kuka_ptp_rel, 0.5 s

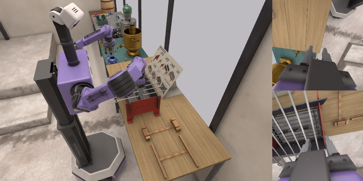R joints 140 34 51 120 -35 -80 89, 406 -116 250, 1 0 -100, -2 -100 0, 50. L joints 138 114 61 125 -35 -149 -16, 325 474 232, 0 0 -100, -100 1 0, 35. Torso joints 737. Base. Camera 163 -889 991, 20 71 -67, 95 -30 -3

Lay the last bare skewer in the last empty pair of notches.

R: PTP_REL {A1 10.74, A2 12.09, A3 -3.31, A4 5.10, A5 6.26, A6 -10.95, A7 -1.12}
R: GRIP(94.0)
L: PTP_REL {A1 0.17, A2 -0.06, A3 -0.22, A4 -0.31, A5 -0.13, A6 0.07, A7 -0.26}
